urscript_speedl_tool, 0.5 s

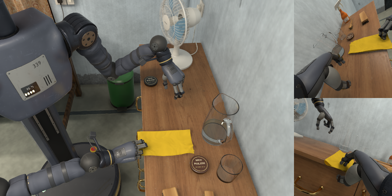R -35 857 502, 49 73 48, 81 -58 4, 35, tips 15 21 124, 24 70 125, 6 72 125, -10 40 66, -22 39 59. L 112 727 710, 6 100 4, -61 1 79, 60, tips 15 -9 124, 24 -84 125, 6 -84 125, -10 -40 66, -21 -39 60. Camera 859, 0 74 68, 100 0 0

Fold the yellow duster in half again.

speedl(in_tool([-0.002, 0.008, 0.002, -0.24, -0.01, -0.13]), a=5) # right
rq_move(203) # right
set_thumb([0.000, 0.014, 0.000]) # right
set_index([0.000, -0.012, 0.000]) # right
set_middle([0.000, -0.011, 0.000]) # right
set_ring([0.000, 0.000, 0.000]) # right
set_little([0.000, 0.000, 0.000]) # right
speedl(in_tool([0.000, 0.000, 0.000, 0.00, 0.00, 0.00]), a=5) # left
rq_move(96) # left
set_thumb([0.000, 0.000, 0.000]) # left
set_index([0.000, 0.000, 0.000]) # left
set_middle([0.000, 0.000, 0.000]) # left
set_ring([0.000, 0.000, 0.000]) # left
set_little([0.000, 0.000, 0.000]) # left
